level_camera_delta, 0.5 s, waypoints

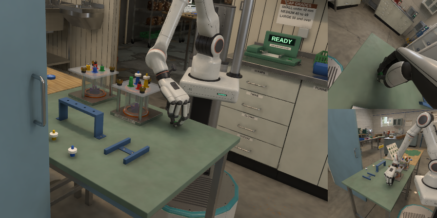R 114 585 1329, -1 100 0, 74 0 -67, 6, tips 21 53 177, 34 82 178, 9 79 178, -14 58 84, -30 58 76. Base. Camera 611, 4 37 93, 99 -11 0

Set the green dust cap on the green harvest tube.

R500413500500500500494t501510497i499496498m500496498r499503496l500501497 B500500500
